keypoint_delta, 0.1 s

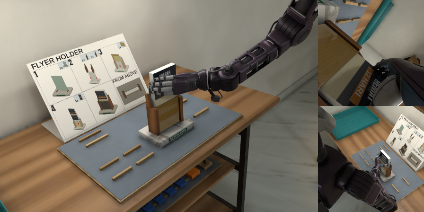R -14 435 919, -70 8 71, -71 2 -71, 81, tips 13 -11 102, 18 97 99, 4 96 102, -10 96 99, -24 88 85. Base. Camera 634, -4 49 87, 100 8 0

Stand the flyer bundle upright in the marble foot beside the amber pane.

R500509500497500497504500503t494519502i500490504m499488502r501492503l500501499 B500500500
